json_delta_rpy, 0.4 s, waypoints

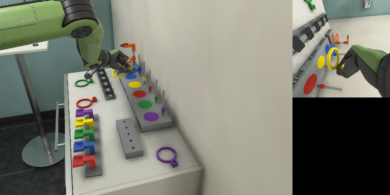R 461 -667 135, 4 -79 -61, 99 -5 13, 6, tips 16 32 124, 16 60 126, 7 45 63, -10 43 55. Base. Camera -489 -548 602, 82 -17 -54, -20 -98 0

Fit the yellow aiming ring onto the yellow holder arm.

{"arm": {"position": {"x": 34.2, "y": -70.5, "z": 36.2}, "rotation": {"roll": 3.5, "pitch": 2.9, "yaw": 7.8}, "grip": 0.00, "thumb": {"thumb_x": 1.3, "thumb_y": 11.7, "thumb_z": -3.6}, "index": {"index_x": 2.3, "index_y": -11.4, "index_z": -3.2}, "middle": {"middle_x": 0.0, "middle_y": 0.0, "middle_z": -0.1}, "ring": {"ring_x": 0.0, "ring_y": 0.0, "ring_z": -0.1}}, "base": {"forward": 0.1, "left": 0.0, "turn_left": 0.0}}
